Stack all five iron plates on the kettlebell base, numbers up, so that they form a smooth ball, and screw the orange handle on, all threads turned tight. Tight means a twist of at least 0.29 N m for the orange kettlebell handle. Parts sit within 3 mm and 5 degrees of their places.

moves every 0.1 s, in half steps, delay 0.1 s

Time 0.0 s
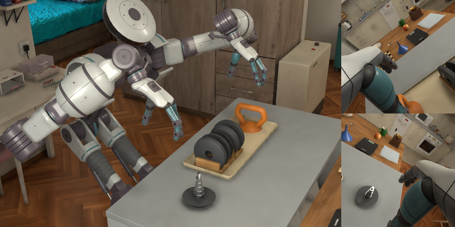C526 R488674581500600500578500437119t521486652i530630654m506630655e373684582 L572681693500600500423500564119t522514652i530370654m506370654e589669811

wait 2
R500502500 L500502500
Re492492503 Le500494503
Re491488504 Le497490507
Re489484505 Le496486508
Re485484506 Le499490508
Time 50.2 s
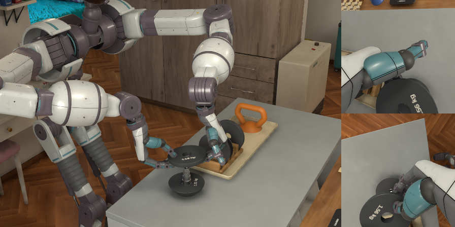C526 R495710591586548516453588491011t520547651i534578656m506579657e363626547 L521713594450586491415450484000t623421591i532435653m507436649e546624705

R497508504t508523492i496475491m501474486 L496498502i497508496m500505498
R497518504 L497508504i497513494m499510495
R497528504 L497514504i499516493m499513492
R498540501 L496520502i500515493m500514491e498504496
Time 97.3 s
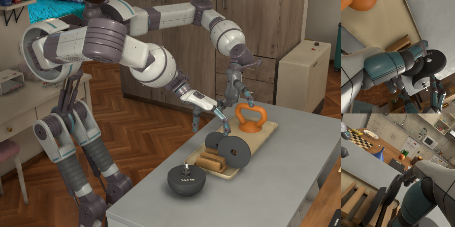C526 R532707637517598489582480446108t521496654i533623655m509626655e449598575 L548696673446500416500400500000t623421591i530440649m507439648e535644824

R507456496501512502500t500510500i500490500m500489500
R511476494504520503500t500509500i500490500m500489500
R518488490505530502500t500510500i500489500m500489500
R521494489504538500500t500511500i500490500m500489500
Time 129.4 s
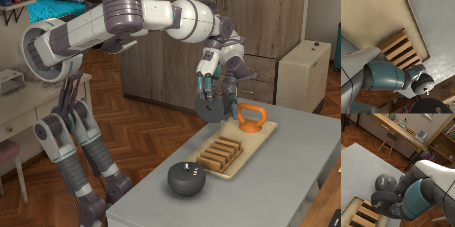C526 R528671637501600500446501416010t522540653i534571655m511571655e459582593 L539706657446500416500400500000t594439631i530441650m507439648e544645809

R471482489e473458505 L450498425t503499498
R485488494e484470509 L458500436t502499498
Re494486506 L470500453t502499498
L481502474t502499498
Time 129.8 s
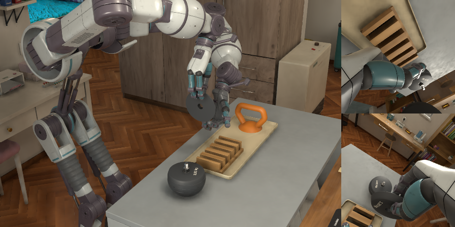C526 R522669634500600500446500416010t522540653i534571655m511571655e455576594 L529706643446500416500400500000t597438628i530441650m507439648e549645798

L492498490t503499498
Lt504499497
L499498503t507497493
Lt510496490
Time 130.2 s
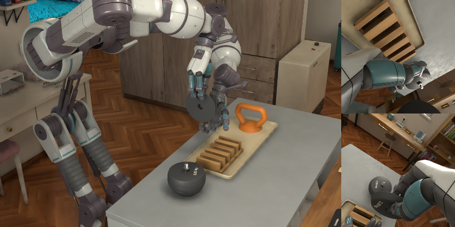C526 R522669634500600500446500416010t522540653i534571655m511571655e455576594 L528706640446500416500400500000t601436625i530441650m507439648e550644796

R498492501 Lt510495488
Lt510494487
Lt509494486
R496490502 Lt508493486
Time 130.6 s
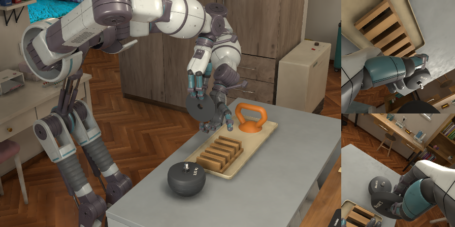C526 R522669634500600500446500416010t522540653i534571655m511571655e455576594 L528706640446500416500400500000t613430610i530441650m507439648e550644796

Lt507493486
Lt506494488
hold
hold
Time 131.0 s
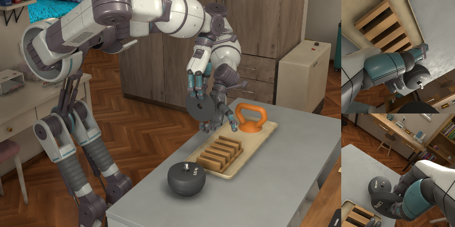C526 R522669634500600500446500416010t522540653i534571655m511571655e454576594 L528706640446500416500400500000t622422593i530441650m507439648e550644796

L495500496
L491500487
Ri497486494m497483490 L484500475
L478500464
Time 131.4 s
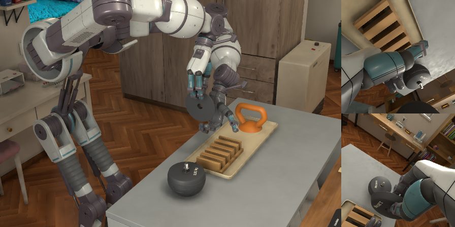C526 R522669634500600500446500416010t522540653i534571655m511571655e455576594 L527706639446500416500400500000t624421591i530441650m507439648e550644795

L472490456
L471478455
L478462464
R497492499 L487454480
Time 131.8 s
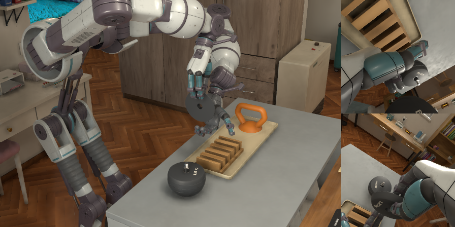C526 R522669634500600500446500416010t522540653i534571654m510570654e455576594 L522703630446500416500400501000t624421591i530441650m507439648e553642785

R495492496504500498500 L493452492
R492492490506500494500 L496462497
R483494473517502489500 L499480494500502500500
R476496456527506483500 L499496489500506500500
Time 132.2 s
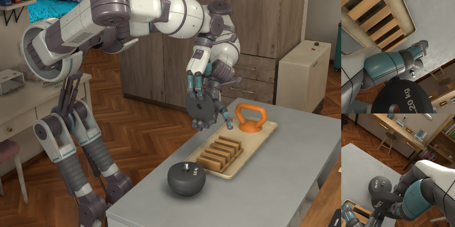C526 R522669634501600502446503416010t522540653i534571654m510570654e453576592 L521696628446500416500400500000t624421591i530440650m507439648e553639785

R468500442531510478500e401526406 L500504484500510500500i499503499
R467502440531512478500e398530412 L498504480500512500500i499504498
R469502447530514477500e397534420 L499502482500516500500i499505497
R469504451529518477500e398540426 L500500484500518500500i500505497
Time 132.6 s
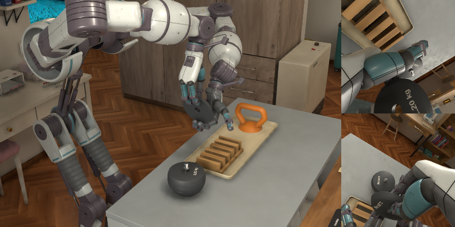C526 R517671623517596523443529423010t522540653i534571654m510570654e431583571 L520696625440500420500400500000t624421591i529440650m507439648e555642780

R468506454527520478500e397542433 L503498480502518499500
R465510453527520478500e397546440 L499502478504520495500i501503499
R464512456524520478500 L500500475512520489500i501501500
R465512457522522477500 L500496470517522481500i501499501
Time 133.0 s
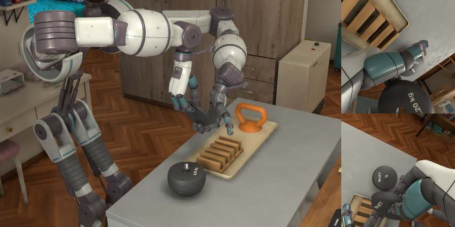C526 R513673616533587536440548436010t522541653i534571654m510571654e415590561 L520696622431502427499400499000t624421591i529442648m507439648e556643774

R466516462518524479500 L499494469521522475500i501498502e509440420
R465518465515524482500 L500496470520522473500i500498502e505438413
R467520468514524483500 L502494470520522473500i498500500
R470520471512524484500 L501496468520524473500i498504498m500501500
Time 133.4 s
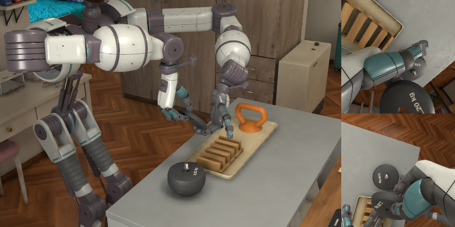C526 R507676608551576540440564453010t522541653i534571654m511571654e397599553 L520697616423521440483402487000t624421591i531437652m507439648e557634759

R471524472508524486500 L501496468519524472500i498507496m500502500
R472524474507524487500t503530488m497481490e440528490 L500496466516524471500i499509495m500504499
R472528479508524489500e446524493 L498496467515522469500i500510494m500505498
R473528480506522490500 L498496467515522469500i501512494
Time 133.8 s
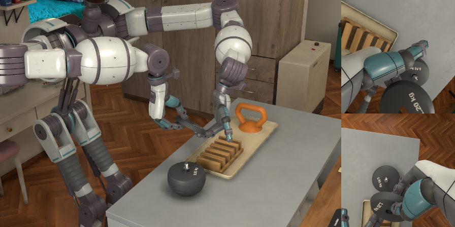C526 R502682602566567534441574469010t522542653i534572655m511572655e381608549 L520698609420544459461410480000t624421591i528439650m506439649e555622737

R476534481504522491500 L495498466514522467500i501511494m500503497
R479536482503522489500t503528489m495478488 L495496466511522466500i500510496m500502497
R481540483503520489500 L495498466511520466500i499508498m500500497
R482542485503518489500t504526490m494476486 L493498467510518465500i499505500m501499498e466448425
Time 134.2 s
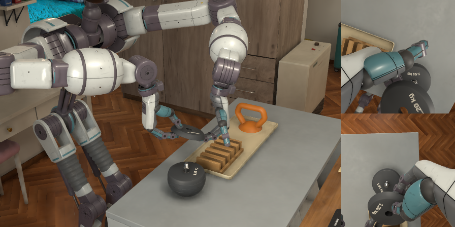C526 R499688597576560526443580481010t522543652i534573655m513574656e371614548 L520700603427564476439423480000t624421591i530443648m506440648e551614721

R485544485503516489500 L493500470509516463500i498504500e462444425
R486548487504514486500 L489502472508514464500i498504498m501502499
R488556486503512489500t504525491i497482493m493474484e477528499 L488514474507512467500i498504497m501505499
R491560487502510495500 L489526476504510470500i500502498m500508498
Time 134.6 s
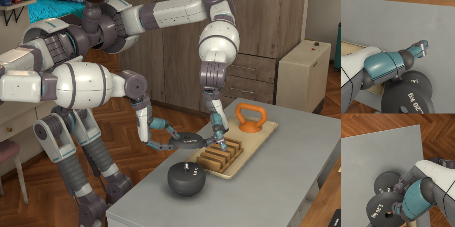C526 R496697594584550519451587489010t521544651i534574655m514575657e363622547 L520703597442581488421441482000t624421591i528438652m507436649e544606707

R494556489 L492534481i501503498m499510497
R497550495t507525491i496482493m499474485 L494536489501502493500i502506497m499512495
R499534498 L496526497i501510495m500513492
R501520502 L497510499i500513493m502513491
